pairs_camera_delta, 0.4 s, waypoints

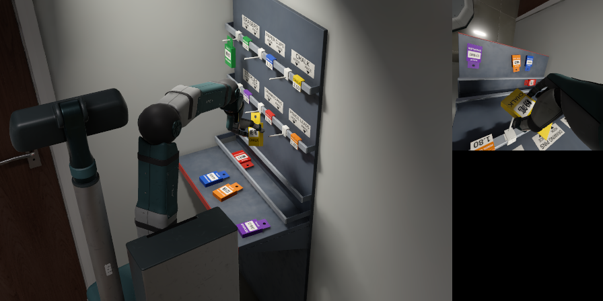R 91 -59 1760, 78 36 51, -60 20 77, 32, tips 15 15 124, 15 80 125, 6 44 63. Base. Camera 1287, -3 -82 -57

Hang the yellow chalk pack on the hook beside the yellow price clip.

position x=+15 y=-95 z=-64 rotation rx=+26.1 ry=+9.8 rz=+2.7 grip=-15 thumb thumb_x=+0 thumb_y=+13 thumb_z=-1 index index_x=+1 index_y=-13 index_z=-1 middle middle_x=+0 middle_y=+0 middle_z=+0 | base forward=+0 left=+0 turn_left=+0.0
